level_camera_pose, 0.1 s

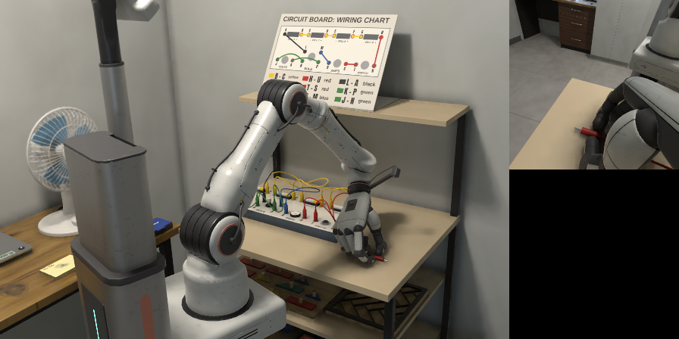R 300 772 1358, 34 90 -27, -63 0 -78, 7, tips 25 47 154, 25 87 156, 9 62 105, -14 57 94, -30 55 84. Camera 1519, -2 34 94, 100 5 0
R575693589534590473437500422007t500500500i500500500m500500500r500500500l500500500

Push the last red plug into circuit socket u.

R575694589534590472437500422002t499503501i500496501
